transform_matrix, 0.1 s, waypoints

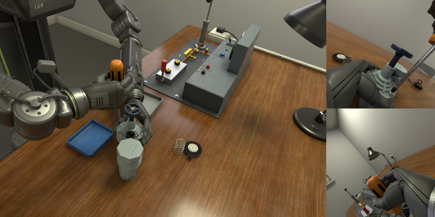R 564 -213 248, -33 94 -12, 94 34 5, 23, tips 13 21 105, 20 57 105, 5 57 105, -8 34 55, -18 33 50. L 602 -223 70, 8 -95 -31, -100 -8 0, 72, tips 11 1 104, 17 -87 105, 3 -78 106, -11 -77 103, -23 -77 90. Camera 840 -581 566, -29 69 -67, 87 49 12
right matrix: -0.090 0.939 -0.332 0.564 0.093 0.339 0.936 -0.213 0.992 0.054 -0.118 0.248; gripper: 0.023; thumb: 0.013 0.021 0.105; index: 0.020 0.057 0.105; middle: 0.005 0.057 0.105; ring: -0.008 0.034 0.055; little: -0.018 0.033 0.050
left matrix: 0.023 -0.997 0.080 0.602 -0.309 -0.083 -0.947 -0.223 0.951 -0.003 -0.310 0.070; gripper: 0.072; thumb: 0.011 0.001 0.104; index: 0.017 -0.087 0.105; middle: 0.003 -0.078 0.106; ring: -0.011 -0.077 0.103; little: -0.023 -0.077 0.090

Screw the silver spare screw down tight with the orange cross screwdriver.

right matrix: -0.094 0.913 -0.398 0.561 0.093 0.406 0.909 -0.214 0.991 0.048 -0.123 0.248; gripper: 0.022; thumb: 0.013 0.022 0.104; little: -0.018 0.033 0.049
left matrix: 0.029 -0.996 0.081 0.601 -0.314 -0.087 -0.945 -0.222 0.949 0.002 -0.316 0.069; gripper: 0.056; thumb: 0.011 -0.019 0.106; index: 0.017 -0.078 0.107; middle: 0.004 -0.065 0.104; ring: -0.010 -0.076 0.103
